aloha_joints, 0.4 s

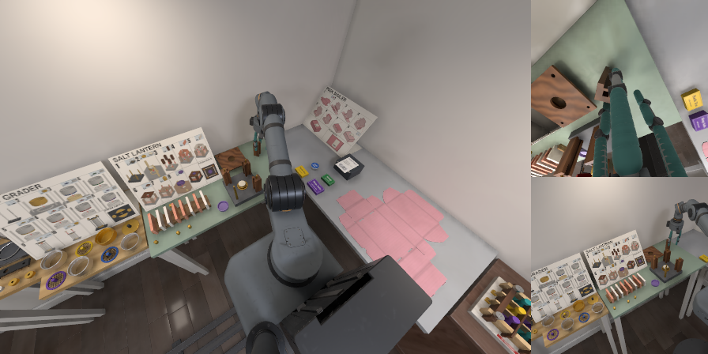R joints 21 3 72 44 -16 72 -54, 689 -257 83, 7 4 -100, 12 -99 -4, 61. Torso joints 875. Base. Camera 3 131 840, 50 -31 -81, -52 -85 0
[0.373, 0.058, 1.257, 0.768, -0.273, 1.264, -0.941, 0.48, 0.875, 0.000, 0.000, 0.000]

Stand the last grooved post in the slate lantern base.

[0.373, 0.058, 1.258, 0.765, -0.275, 1.266, -0.942, 0.27, 0.875, 0.000, 0.000, 0.000]
